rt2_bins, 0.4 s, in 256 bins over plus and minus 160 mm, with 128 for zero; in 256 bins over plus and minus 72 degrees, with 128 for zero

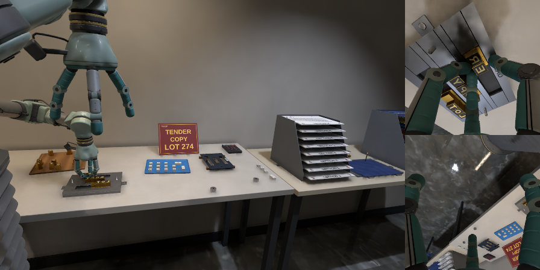R 421 -166 411, 0 0 -100, 0 100 0, 142, tips 0 -82 147, 71 41 147, -71 41 147. L 384 359 39, 2 10 -99, 16 98 10, 21, tips 0 36 148, 10 -6 146, -7 -5 146. Base. Camera 415 -653 519, 42 86 -29, 90 -43 6

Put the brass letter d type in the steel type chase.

0 128 128 128 128 128 128 0 128 128 128 128 128 128 128 128 128 128 128 135 128 128 128 216 128 127 128 128 128 129 128 128 128 128 128 128
